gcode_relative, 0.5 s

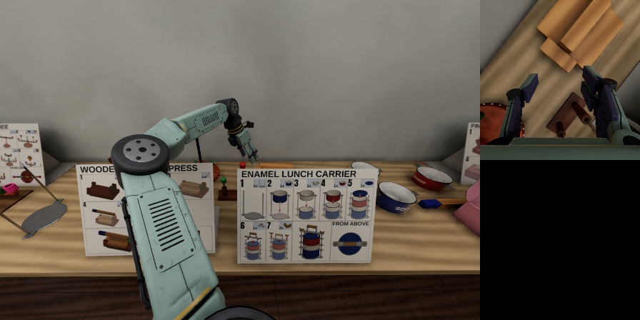R 859 -39 147, 11 -36 -93, -78 -61 14, 69. Base. Camera 244 0 562, 81 0 -58, 0 -100 0

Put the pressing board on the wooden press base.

G91 G1 X10.5 Y-97.0 Z-19.3 A-6.4 B-7.4 C-24.3 S68.7
